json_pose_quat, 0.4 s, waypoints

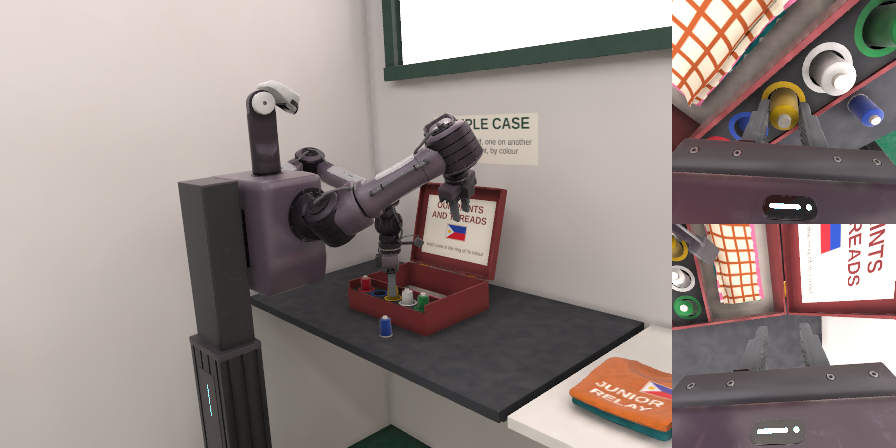R 578 -168 324, 42 25 -87, 90 -2 43, 36. L 453 -1 89, 0 0 -100, -72 -70 0, 32. Base. Camera -653 -1185 653, 60 78 -21, 78 -62 -8
{"right": {"position": [0.578, -0.168, 0.324], "rotation": [0.067, 0.671, 0.698, 0.242], "gripper": 0.036}, "left": {"position": [0.453, -0.001, 0.089], "rotation": [0.000, -0.921, 0.390, -0.001], "gripper": 0.032}, "base": [0.000, 0.000, 0.000]}

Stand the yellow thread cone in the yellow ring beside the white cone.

{"left": {"position": [0.453, -0.001, 0.088], "gripper": 0.047}}
